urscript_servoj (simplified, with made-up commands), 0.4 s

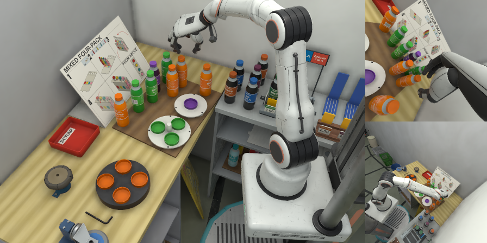R joints 66 21 95 30 44 -104, 413 -577 222, -2 -30 -95, 99 -12 2, 50, tips 21 31 176, 34 102 178, 9 103 178, -14 57 94, -30 56 85. Torso joints 528. Camera 360 670 1125, 4 -67 -74, -100 -6 0
servoj([1.1521, 0.3592, 1.6520, 0.5289, 0.7593, -1.8139])
rq_move(162)
set_thumb([0.021, 0.031, 0.176])
set_index([0.034, 0.102, 0.178])
set_middle([0.009, 0.103, 0.178])
set_ring([-0.014, 0.057, 0.094])
set_little([-0.030, 0.056, 0.085])
set_torso([0.528])

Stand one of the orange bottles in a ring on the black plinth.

servoj([1.1465, 0.3908, 1.6451, 0.6097, 0.7531, -1.9558])
set_thumb([0.021, 0.031, 0.177])
